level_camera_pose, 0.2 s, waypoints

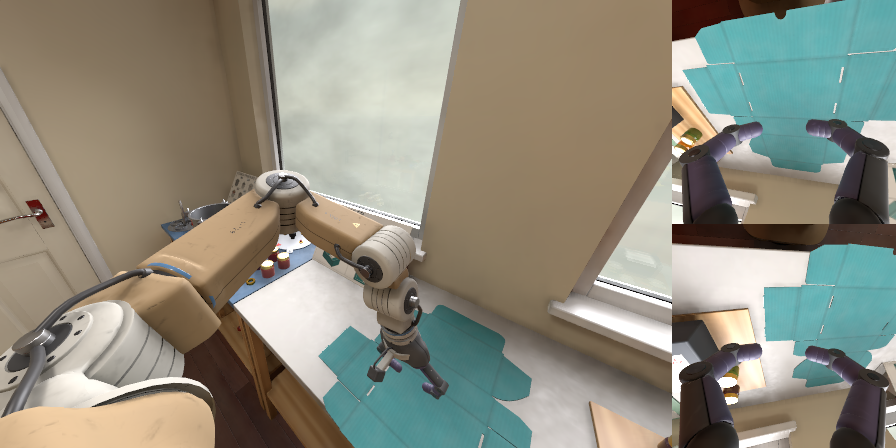R 364 478 65, 0 96 29, -73 -20 66, 45, tips 0 -31 130, 0 31 131. L 154 479 272, 29 96 0, -66 20 72, 46, tips 0 32 130, 0 -31 131. Base. Head 45 25. Camera 1441, 0 43 90, 100 0 0
R591620266500596529427480566045t500500500i500500500 L538620318529596500434520572046t500500500i500500500 B500500500 E500500

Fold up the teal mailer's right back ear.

R591620266500596530426480565046 L539620318528596500433520572046i500499500 B521586518
